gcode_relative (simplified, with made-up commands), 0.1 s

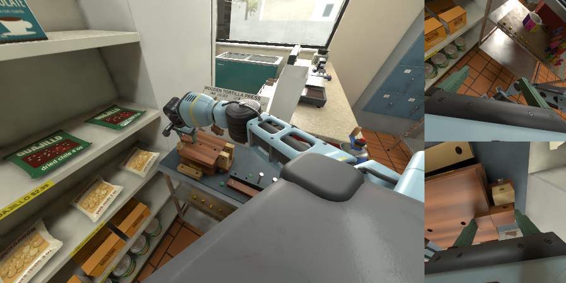R 668 -261 938, 13 -23 -96, 88 48 0, 79. L 188 209 778, 47 -57 -67, -63 -75 20, 110. Base. Head -34 41. Camera 121 -47 1420, 62 -42 -66, -56 -83 0

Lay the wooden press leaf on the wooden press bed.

T1 G91 G1 X-0.2 Y0.2 Z-5.9 A0.0 B0.0 C0.0 S68.7
